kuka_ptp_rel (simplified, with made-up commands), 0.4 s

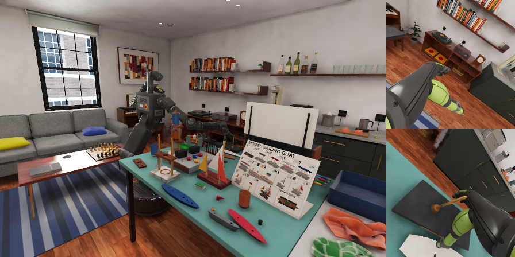R joints 17 55 24 46 59 -63 -53, 394 -750 825, -3 -13 -99, 100 -5 -3, 96, tips 15 -20 118, 21 114 120, 4 115 121, -13 115 117, -28 112 97. L joints 36 62 15 112 74 -84 83, 482 342 1266, 50 -72 -47, -79 -61 10, 96, tips 15 12 123, 21 -106 124, 4 -106 125, -13 -107 122, -28 -104 102. Torso joints 443. Base. Camera -1129 -1630 1404, 73 64 -24, 67 -74 3

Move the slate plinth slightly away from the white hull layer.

R: PTP_REL {A1 1.63, A2 -0.84, A3 -0.85, A4 -3.93, A5 0.27, A6 1.99, A7 -2.88}
L: PTP_REL {A1 -0.07, A2 0.01, A3 0.11, A4 0.05, A5 0.03, A6 -0.03, A7 0.01}
